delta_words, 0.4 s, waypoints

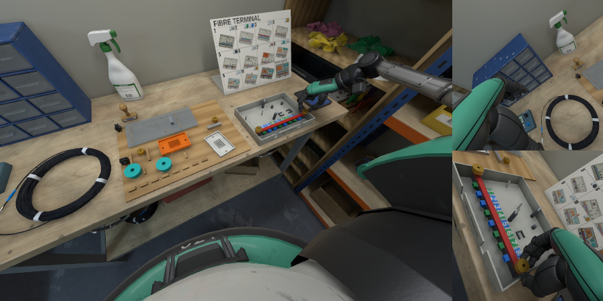R 341 411 502, 0 100 0, -89 0 45, 12, tips 9 34 123, 24 64 125, 6 59 123, -10 40 63, -21 39 57. L -463 63 133, 1 100 0, 45 0 -89, 96, tips 15 12 123, 21 -106 124, 4 -106 125, -13 -107 122, -28 -104 102. Base. Head -18 52. Camera 1365, 1 82 57, 100 -2 0

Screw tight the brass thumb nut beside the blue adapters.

R left 4 up 2 near 3 cw 39 tipleft 1 close 12t511508499i499495499m500501501r500500496l500500496 L left 1 near 1 tipaway 0 B500500500
